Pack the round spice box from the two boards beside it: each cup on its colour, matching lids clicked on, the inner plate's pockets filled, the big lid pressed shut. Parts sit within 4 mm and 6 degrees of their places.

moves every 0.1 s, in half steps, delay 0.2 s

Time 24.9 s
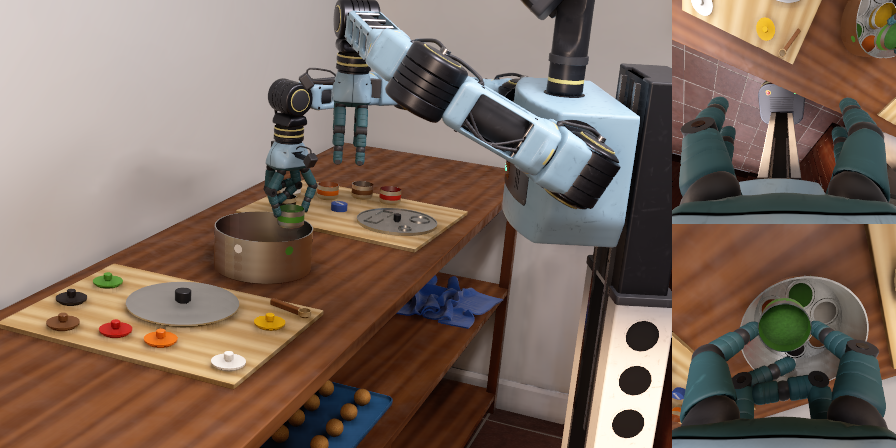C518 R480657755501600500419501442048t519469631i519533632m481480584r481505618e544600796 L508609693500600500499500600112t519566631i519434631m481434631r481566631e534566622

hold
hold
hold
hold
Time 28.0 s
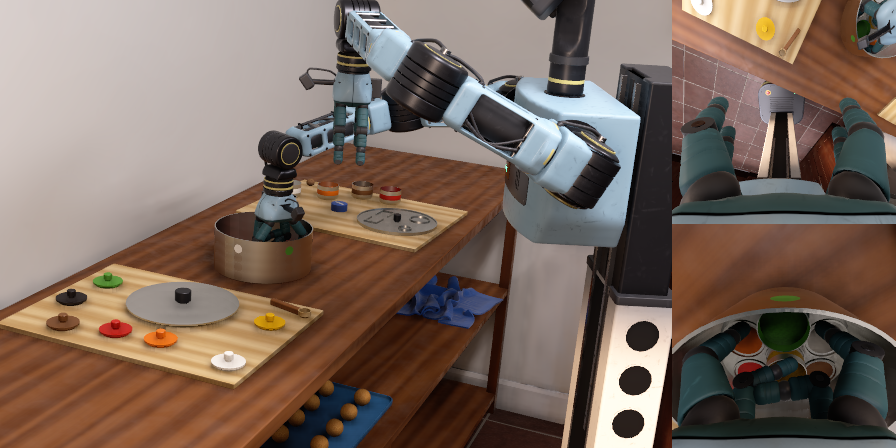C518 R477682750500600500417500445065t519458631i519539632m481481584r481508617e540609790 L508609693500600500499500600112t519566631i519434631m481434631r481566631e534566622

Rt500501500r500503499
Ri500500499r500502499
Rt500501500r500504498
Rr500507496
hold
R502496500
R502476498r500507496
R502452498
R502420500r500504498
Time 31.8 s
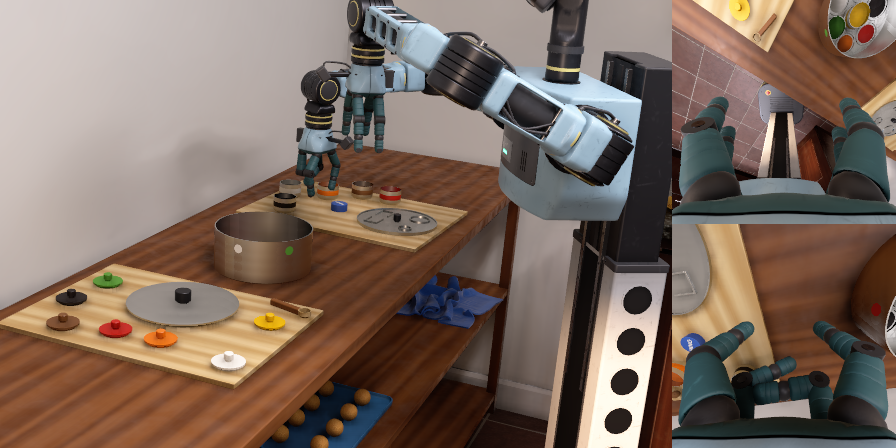C518 R494661813500600500444500417060t519461631i519538631m481481584r481506618e562600848 L515609718500600500483500599112t519566631i519434631m481434631r481566631e551567651

B496486508
hold
hold
hold
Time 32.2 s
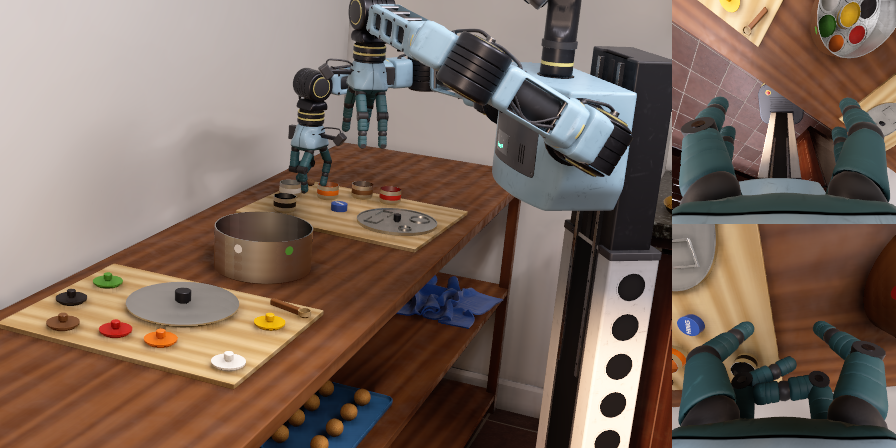C518 R490661819500600500448500415060t519461631i519538631m481481584r481506618e556600857 L516610725500600500478500598112t519566631i519434631m481434631r481566631e556567659

hold
hold
hold
hold
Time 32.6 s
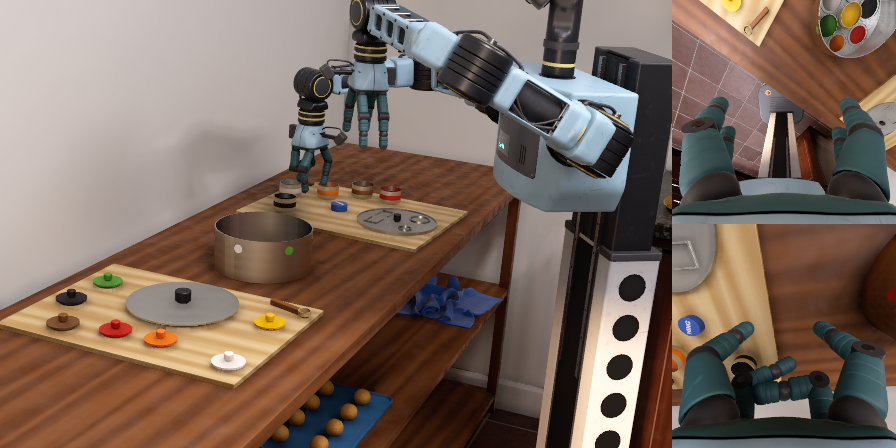C518 R490661818500600500448500415060t519461631i519538631m481481584r481506618e557600857 L516610724500600500478500598112t519566631i519434631m481434631r481566631e556567660

hold
hold
hold
hold
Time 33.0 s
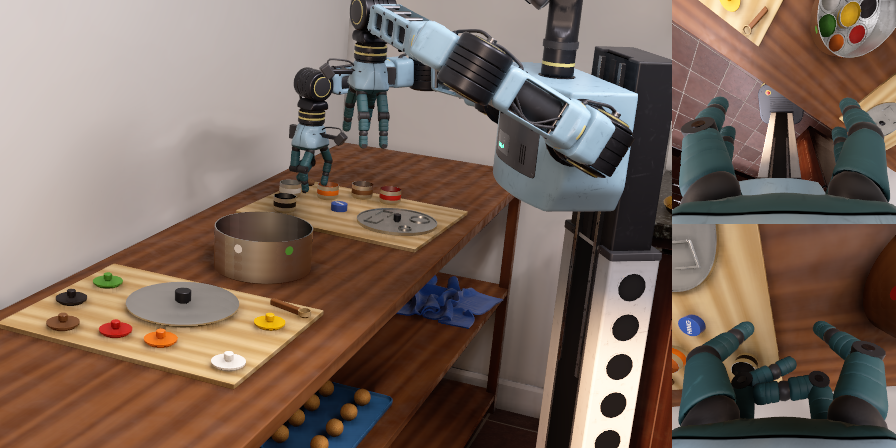C518 R491661819500600500448500415060t519461631i519538631m481481584r481506618e557600857 L516609725500600500479500598112t519566631i519434631m481434631r481566631e556567660

R511502517500498500500
R518504538500494500500
R530510568500490500500
R540514591500486500500
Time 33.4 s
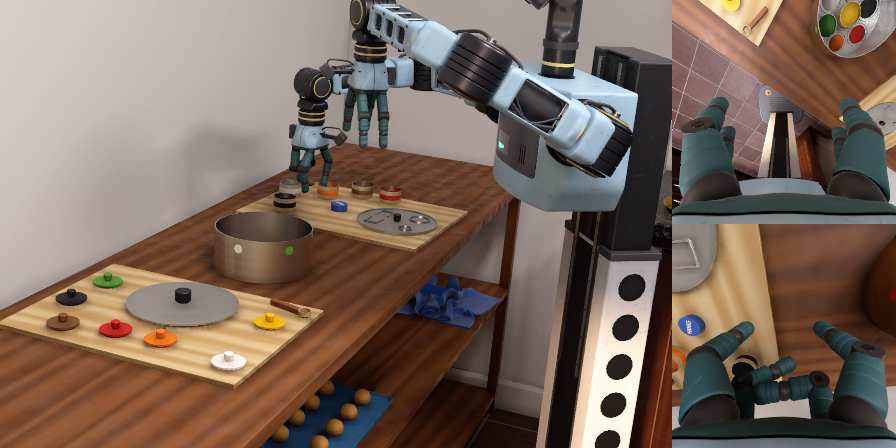C518 R491661819500600500448500414060t519461631i519538631m481481584r481506618e557600857 L516609725500600500479500598112t519566631i519434631m481434631r481566631e556567660

R549518612500482500500
R553520626500480500500
R556522631500480500500
R556522633502480500500
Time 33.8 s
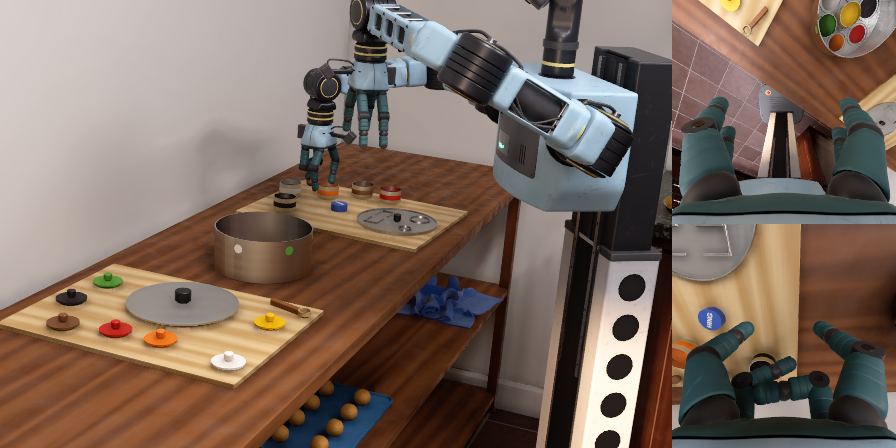C518 R496663834500600500455500411060t519461631i519538631m481481584r481506618e567599861 L516609725500600500479500598112t519566631i519434631m481434631r481566631e556567660

R556522633502480500500
R556522631502480500500e553496506
R558522633502480500500e545498504
R556520631502480502500e537504503
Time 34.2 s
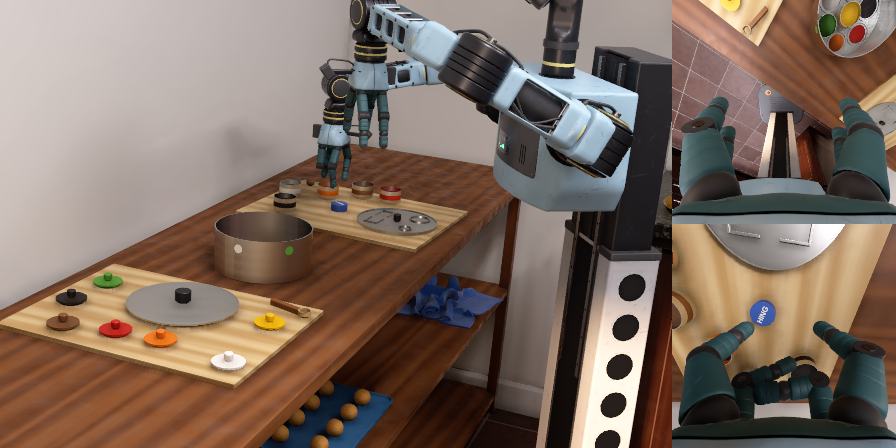C518 R505668856500600499466499406060t519461631i519538631m481481584r481506618e580597864 L516609725500600500478500598112t519566631i519434631m481434631r481566631e556567660

R552520622502482502500e524500500
R546516608502484502500
R539512585502488500500
R527508563502490500500
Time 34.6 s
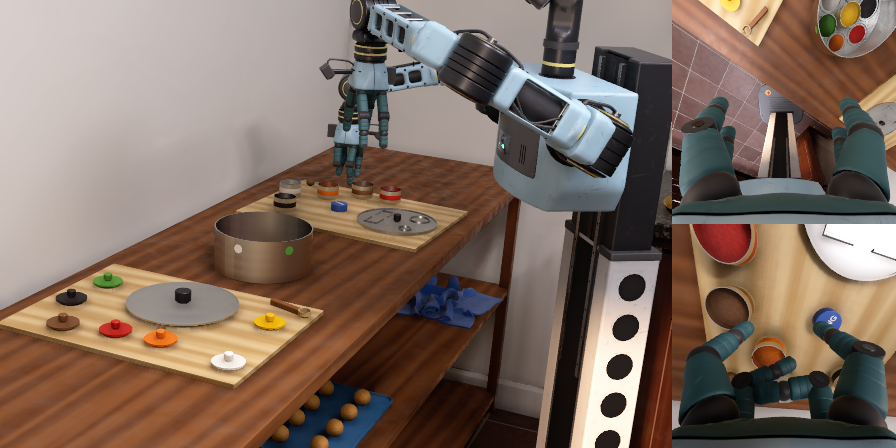C518 R514672879500600499477499403060t519461631i519538631m481481584r481506618e587597865 L516609725500600500478500598112t519566631i519434631m481434631r481566631e556567660

R517504534
R508502515
hold
R502498500
